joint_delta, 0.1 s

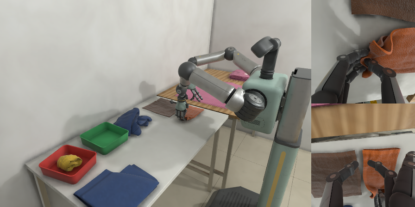R joints 116 30 -125 81 -73 26 -41, 611 -254 82, -2 0 -100, -100 3 2, 21, tips 0 -20 145, 23 101 131, 0 19 147, -23 101 131. L joints 114 4 -127 89 -48 26 -97, 547 -21 21, -2 -12 -99, -7 -99 12, 5, tips 0 11 144, 23 3 143, 0 -11 148, -23 3 144. Torso joints 618. Base. Camera -90 1233 764, 52 -75 -41, -82 -57 0

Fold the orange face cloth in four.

R500500500499500500499501t500499500i500503498m500500500r500503497 L497496500496500499500495t500476487i500506497m500518492r500506497 B500500500
